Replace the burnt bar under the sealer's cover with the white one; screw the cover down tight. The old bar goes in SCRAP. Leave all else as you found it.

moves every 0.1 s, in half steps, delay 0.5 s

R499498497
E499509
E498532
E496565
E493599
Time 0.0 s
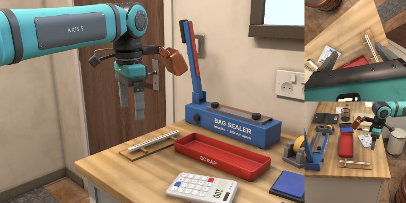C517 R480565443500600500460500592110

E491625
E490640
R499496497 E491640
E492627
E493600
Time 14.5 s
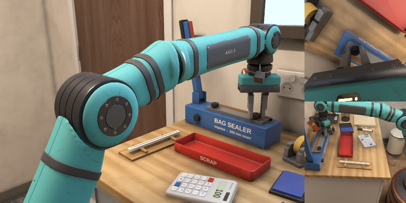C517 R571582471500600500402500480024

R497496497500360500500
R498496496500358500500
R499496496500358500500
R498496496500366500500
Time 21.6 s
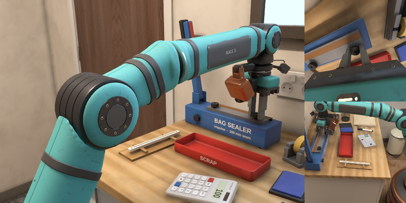C517 R571582471500600500541500409035

R499498498502640499500
R499496498502642499500
R499496496501642499500
R498496496500642500500
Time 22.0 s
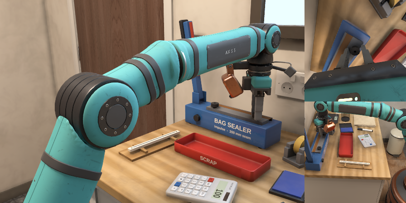C517 R571582471500600500470500405035

R499496497500640500500
R498496498500640500500
R498498498500640500500
R499498496500642500500
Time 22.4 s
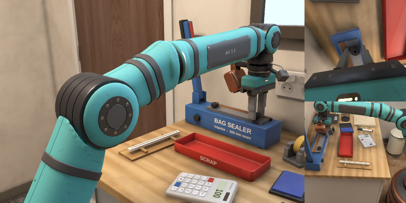C517 R571582471500600500412500453035

R499498496502642499500
R499496498502642499500
R499496499501640499500
R498496499500640500500
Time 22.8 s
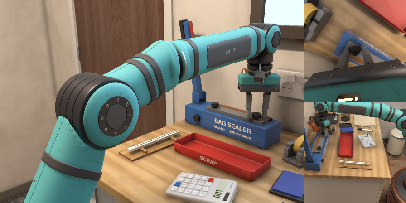C517 R571582471500600500404500528035

R499498497500640500500
R499496498500642500500
R498496498500628500465
R500496498500556500500
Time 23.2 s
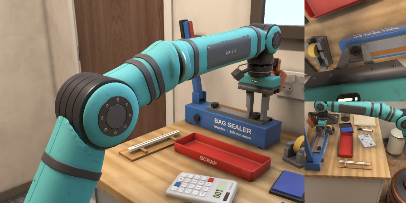C517 R571582471500600500459500591035

R499498498500472500500
R498498496500406500500
R499498496500374500500
R499496496500362500500
